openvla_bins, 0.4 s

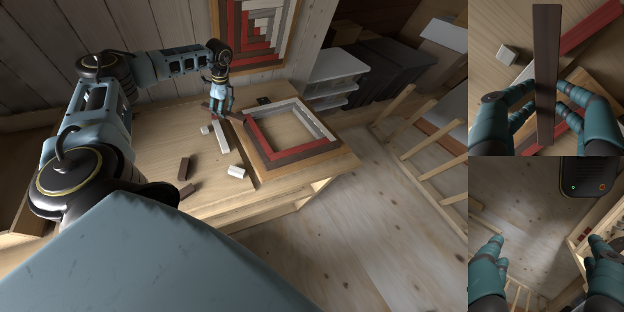R 435 265 232, 0 57 82, -79 -50 35, 112, tips 19 -66 131, 19 66 131, -19 66 131, -19 -66 131. L -47 -187 687, 0 57 82, 49 -71 50, 24, tips 18 20 130, 19 -20 131, -19 -20 131, -19 20 131. Base. Head 38 55. Camera 552, 0 -57 -82

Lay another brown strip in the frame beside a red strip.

128 128 128 128 128 128 255 128 128 128 128 128 128 128 128 128 128 128 128 128 128 128 128 128 128 21 128 128 128 128 128 128 128 128 128 128 128 128 133 139 94 128 128
